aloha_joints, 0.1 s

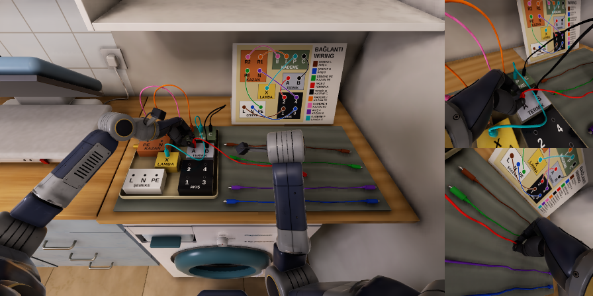R joints -30 26 18 109 -34 -100 6, 484 -188 951, -6 -23 -97, 97 -25 0, 0, tips 15 41 126, 18 50 125, 6 45 62, -10 43 56, -22 42 51. L joints 49 58 -73 87 74 -54 27, 568 102 972, -9 -60 -80, -98 17 -2, 0, tips 16 -38 123, 16 -58 125, 6 -45 63, -10 -43 56, -22 -42 51. Torso joints 595. Base. Head 0 48. Camera 112 1 1455, 67 0 -75, 0 -100 0
[0.859, 1.008, -1.276, 1.520, 1.298, -0.945, 0.479, 0.00, 0.016, -0.038, 0.123, 0.016, -0.058, 0.125, 0.006, -0.045, 0.063, -0.010, -0.043, 0.056, -0.022, -0.042, 0.051, -0.522, 0.448, 0.306, 1.900, -0.594, -1.740, 0.105, 0.00, 0.015, 0.041, 0.126, 0.018, 0.050, 0.125, 0.006, 0.045, 0.062, -0.010, 0.043, 0.056, -0.022, 0.042, 0.051, 0.595, 0.000, 0.000, 0.000, 0.000, 0.839]

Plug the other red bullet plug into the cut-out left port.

[0.859, 1.006, -1.278, 1.518, 1.296, -0.945, 0.478, 0.00, 0.018, -0.064, 0.110, 0.022, -0.030, 0.111, 0.006, -0.046, 0.063, -0.010, -0.043, 0.055, -0.021, -0.041, 0.051, -0.534, 0.407, 0.295, 1.878, -0.608, -1.698, 0.143, 0.00, 0.016, 0.054, 0.122, 0.019, 0.038, 0.121, 0.006, 0.045, 0.062, -0.011, 0.044, 0.055, -0.021, 0.041, 0.051, 0.595, 0.000, 0.000, 0.000, 0.000, 0.839]
